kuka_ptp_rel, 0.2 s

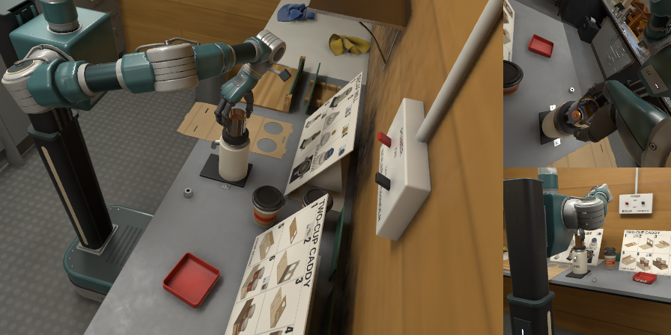R joints 107 -7 -111 62 -55 115 15, 486 79 233, 0 -1 -100, -65 -76 1, 66, tips 15 6 124, 24 87 125, 7 88 126, -10 40 66, -21 39 59. Torso joints 691. Base. Camera 689 -745 912, -12 68 -72, 96 25 8

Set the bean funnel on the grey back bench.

PTP_REL {A1 -4.95, A2 3.88, A3 6.82, A4 -2.97, A5 3.95, A6 -0.98, A7 22.01}
GRIP(66.1)
